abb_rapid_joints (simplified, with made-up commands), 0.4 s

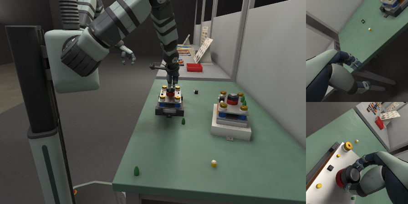R joints 135 13 29 114 4 0 -46, 481 -34 955, -1 0 -100, 63 78 0, 37, tips 12 15 104, 20 65 105, 5 65 105, -9 35 48. L joints 163 16 -55 127 -43 -14 -58, 374 389 1016, 0 -1 -100, -94 34 -1, 37, tips 12 -15 105, 20 -64 105, 5 -64 105, -8 -34 55. Torso joints 722. Base. Camera 53 -863 1248, 34 86 -37, 93 -37 1
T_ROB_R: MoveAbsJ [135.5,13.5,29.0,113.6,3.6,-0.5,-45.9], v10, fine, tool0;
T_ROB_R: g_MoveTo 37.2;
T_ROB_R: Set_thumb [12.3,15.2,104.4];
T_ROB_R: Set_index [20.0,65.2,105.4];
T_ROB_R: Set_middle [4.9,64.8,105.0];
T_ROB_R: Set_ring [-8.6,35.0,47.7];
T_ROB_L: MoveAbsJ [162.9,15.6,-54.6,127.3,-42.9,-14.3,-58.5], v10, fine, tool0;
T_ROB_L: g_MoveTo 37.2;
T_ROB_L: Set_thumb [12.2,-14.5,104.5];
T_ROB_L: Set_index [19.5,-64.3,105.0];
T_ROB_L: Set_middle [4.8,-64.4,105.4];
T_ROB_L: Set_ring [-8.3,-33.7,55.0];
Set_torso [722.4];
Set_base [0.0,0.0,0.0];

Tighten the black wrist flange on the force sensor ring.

T_ROB_R: MoveAbsJ [135.6,-0.5,44.2,116.6,44.0,10.6,18.7], v200, fine, tool0;
T_ROB_R: g_MoveTo 22.0;
T_ROB_R: Set_thumb [14.3,29.3,101.4];
T_ROB_R: Set_index [19.2,57.4,103.9];
T_ROB_R: Set_middle [4.9,57.4,103.0];
T_ROB_R: Set_ring [-8.6,35.1,47.4];
T_ROB_L: MoveAbsJ [162.8,15.7,-54.6,127.3,-42.9,-14.2,-58.6], v10, fine, tool0;
T_ROB_L: Set_thumb [12.3,-14.2,104.6];
T_ROB_L: Set_index [19.5,-64.4,105.0];
T_ROB_L: Set_ring [-8.3,-33.7,54.4];
Set_torso [723.2];
Set_base [-0.2,-0.2,0.0];
